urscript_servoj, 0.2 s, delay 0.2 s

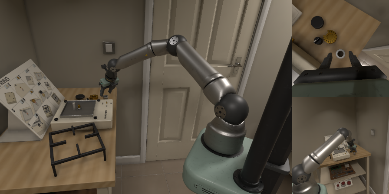R joints 34 60 45 75 118 -41 40, 761 -126 63, 43 -10 -90, -22 -98 0, 54. Torso joints 550. Base. Camera 25 686 582, 43 -78 -45, -87 -50 4
servoj([0.5928, 1.0506, 0.7791, 1.3005, 2.0560, -0.7111, 0.7067])
rq_move(129)
set_torso([0.550])
set_base([0.000, 0.000, 0.0000])

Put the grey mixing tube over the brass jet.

servoj([0.5892, 1.0595, 0.7738, 1.2961, 2.0509, -0.7055, 0.7095])
